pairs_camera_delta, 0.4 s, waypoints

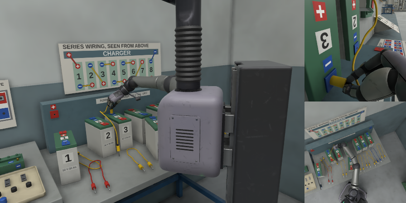R -236 37 1231, -41 69 59, -70 18 -69, 0, tips 10 29 104, 14 44 105, 6 36 55, -8 34 49. Base. Camera 503, -4 -97 -22

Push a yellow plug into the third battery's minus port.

position x=+3 y=-9 z=-4 rotation rx=-0.1 ry=+0.2 rz=-0.8 thumb thumb_x=+3 thumb_y=-2 thumb_z=-1 index index_x=+0 index_y=+6 index_z=+0 middle middle_x=+0 middle_y=-1 middle_z=+1 ring ring_x=+0 ring_y=+0 ring_z=+2 | base forward=+0 left=+0 turn_left=+0.0
